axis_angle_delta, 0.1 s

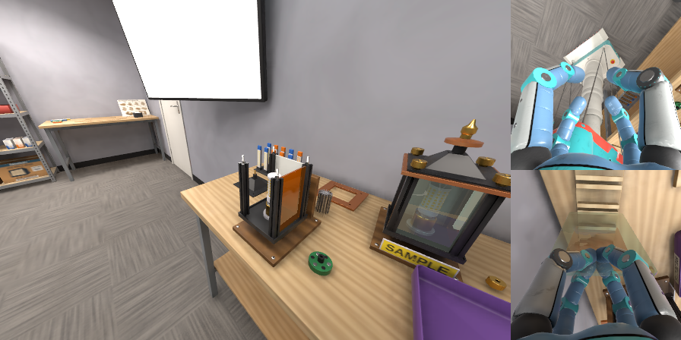R 110 -840 970, 1 0 -100, 50 86 1, 2, tips 0 -7 122, 7 0 123, 0 8 123, -8 0 122. L 271 330 1183, -1 2 -100, 98 17 0, 35, tips 0 24 123, 24 0 123, 0 -25 123, -24 0 123. Base. Head -16 24. Camera 164 -26 1166, 88 -25 -41, -28 -96 0

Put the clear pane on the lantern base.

right position: 0.0 0.1 0.5; gripper: 0.0; thumb: 0.0 3.0 -2.6; index: -4.0 0.0 -4.5; middle: 0.0 -4.1 -4.4; ring: 3.7 0.0 -3.9
left position: 0.0 0.0 0.0; gripper: 3.5; thumb: 0.0 -0.1 0.0; index: 0.0 0.0 0.0; middle: 0.0 -0.1 0.0; ring: 0.0 0.0 0.0
base: 0.0 0.0 0.0
